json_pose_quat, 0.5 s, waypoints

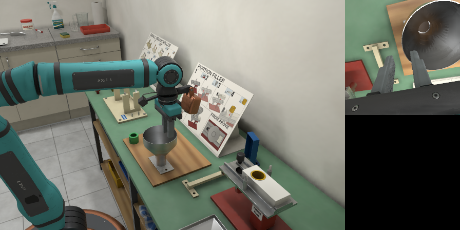R 455 101 204, 0 -1 -100, -44 90 -1, 26. Camera 431 -729 755, 4 86 -50, 100 -5 -1
{"arm": {"position": [0.455, 0.101, 0.204], "rotation": [0.002, 0.223, -0.975, 0.004], "gripper": 0.026}}

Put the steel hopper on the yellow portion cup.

{"arm": {"position": [0.453, 0.103, 0.136], "rotation": [-0.002, 0.221, -0.975, -0.004]}}
